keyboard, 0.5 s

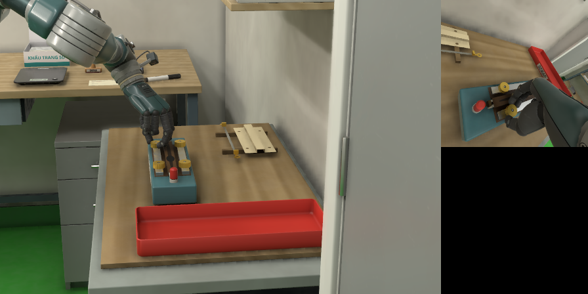R -149 542 1632, 0 100 0, 78 0 -62, 23, tips 15 27 124, 24 65 125, 6 66 125, -10 40 66, -21 39 60. Base. Camera 623, 0 32 95, 100 0 0

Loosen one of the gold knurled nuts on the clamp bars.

> x21 thumb 2 26 -9 index -2 -13 -4 middle 0 -13 -5 ring 0 0 -3 little 1 0 -4
